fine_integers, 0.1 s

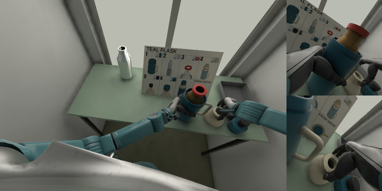R 505 -305 83, 0 0 -100, 98 -20 0, 70, tips 15 4 124, 24 89 126, 6 88 126. L 479 -147 111, 22 -93 -30, -97 -23 -1, 96, tips 16 0 126, 21 -116 116, 5 -114 123. Camera 133 18 642, 55 14 -83, 25 -97 0
50544,-30537,8348,24289,19912,8,6972,1537,391,12442,2439,8882,12587,573,8845,12602,47871,-14725,11092,16255,-12938,11927,9600,1551,-18,12580,2132,-11587,11561,474,-11407,12290

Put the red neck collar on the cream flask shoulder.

50544,-30539,11548,24114,20123,8,8281,1537,-209,12442,2339,9582,12587,673,9445,12602,47860,-14666,10844,16315,-12944,11865,8485,1487,-4901,12173,2149,-10207,12081,375,-8183,12492
